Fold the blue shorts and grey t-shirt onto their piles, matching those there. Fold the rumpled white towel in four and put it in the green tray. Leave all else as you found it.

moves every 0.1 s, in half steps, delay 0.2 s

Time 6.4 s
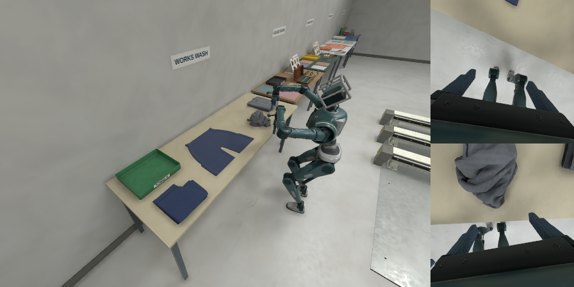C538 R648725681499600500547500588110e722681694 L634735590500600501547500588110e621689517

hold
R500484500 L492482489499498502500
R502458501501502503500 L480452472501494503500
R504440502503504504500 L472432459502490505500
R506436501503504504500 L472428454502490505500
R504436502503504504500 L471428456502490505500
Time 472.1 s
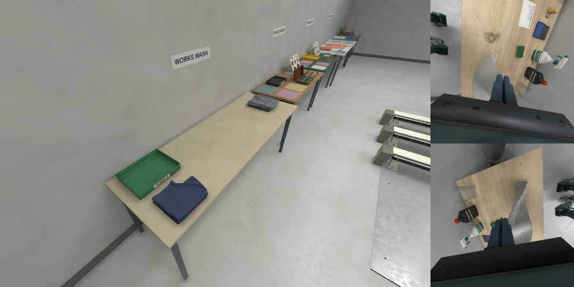C538 R290649111477593471557537573003e308646184 L339649072477593470442463427003e410644094

B498500500
B493501500
B487501500
B480502500
B474502500
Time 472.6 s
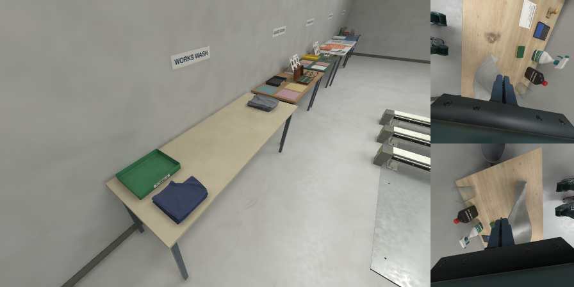C538 R290649112477593471557537573003e308646185 L340649073477593470442463427003e411644095

B469503500
B464503499
B458504499
B453505500
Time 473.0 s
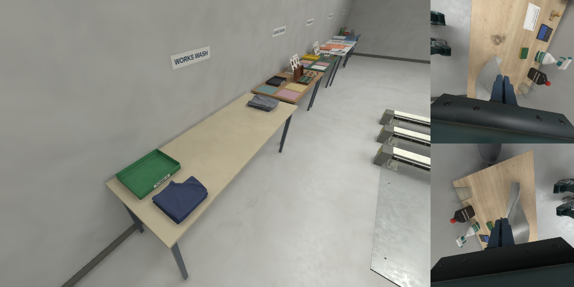C538 R299649121477593471557537573003e315646192 L348649082477593470442463427003e418644102

B449505500
B444505500
B440505499
B436506499
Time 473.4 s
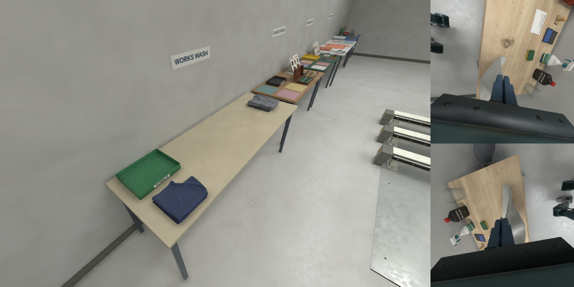C538 R313649135477593471557537573003e329646207 L362649097477593470442463428003e431644116

B433506499
B431506500
B429506500
B427507500
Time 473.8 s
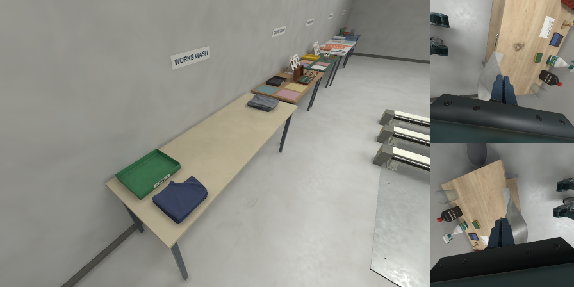C538 R332649156477593471557537573003e348646226 L381649117477593470442463428003e450644136

B426507499
B425507499
B424507499
B425507500
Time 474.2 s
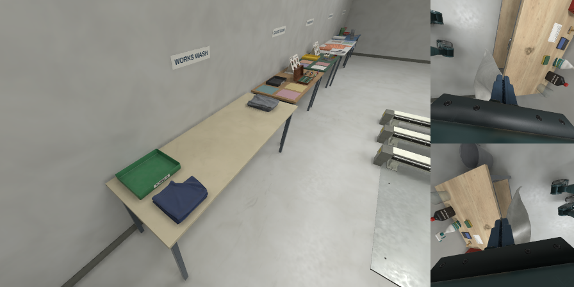C538 R353649179477593471557537573003e369646249 L402649140477593470442463428003e471644158

B426507500
B428506500
B430506499
B432506499
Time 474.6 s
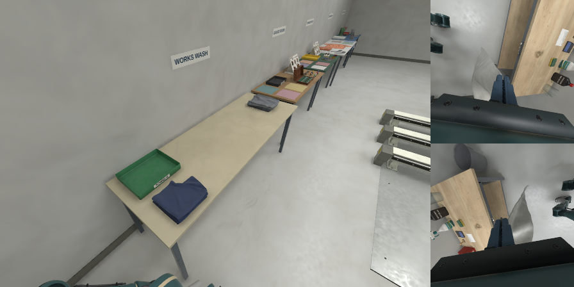C538 R375649202477593471558537573003e391646272 L424649163477593470442463428003e493644181

B434506499
B437506500
B441506500
B446505500
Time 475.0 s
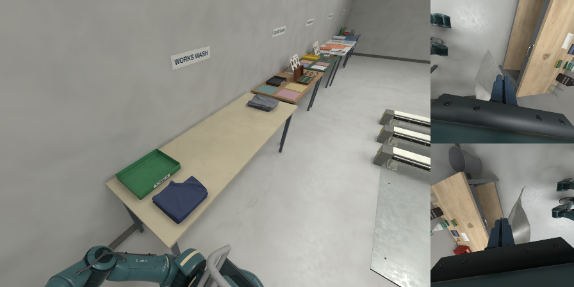C538 R395649223477593471558537573003e411646294 L444649184477593470442463428003e513644203

B450504499
B455504499
B460504500
B465503500
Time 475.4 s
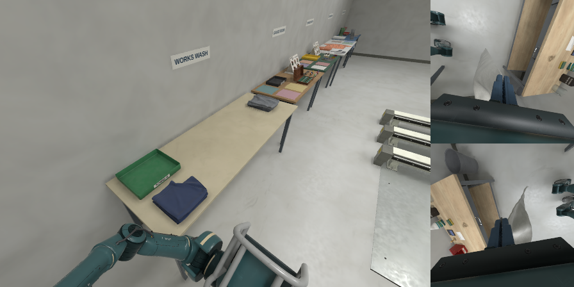C538 R411649240477593471558537573003e428646311 L460649201477593470442462428003e530644220

B471503500
B477502500
B483502500
B489501500
